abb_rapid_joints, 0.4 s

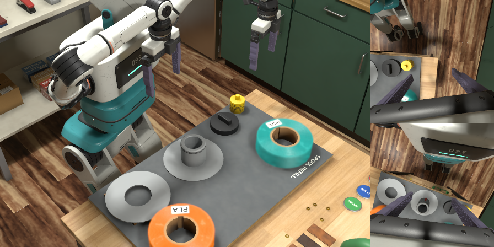R joints 141 22 -93 100 -40 98 -100, 301 -50 262, 0 0 -100, 0 100 0, 128. L joints -29 136 38 89 129 -90 25, 455 334 186, 0 0 -100, 0 100 0, 128. Torso joints 312. Base. Camera 1068 -1003 1203, -43 60 -68, 82 57 -2
T_ROB_R: MoveAbsJ [141.2,22.1,-92.9,99.6,-40.4,97.7,-100.1], vmax, fine, tool0;
T_ROB_R: g_MoveTo 128.0;
T_ROB_L: MoveAbsJ [-29.2,135.9,38.1,88.6,128.9,-90.4,25.3], vmax, fine, tool0;
T_ROB_L: g_MoveTo 128.0;
Set_torso [311.8];
Set_base [0.0,0.0,0.0];

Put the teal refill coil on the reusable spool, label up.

T_ROB_R: MoveAbsJ [141.4,22.1,-92.7,99.8,-40.2,97.7,-99.8], vmax, fine, tool0;
T_ROB_L: MoveAbsJ [-28.8,135.6,38.0,89.0,128.8,-90.4,25.4], vmax, fine, tool0;
Set_base [54.6,-4.4,-9.3];
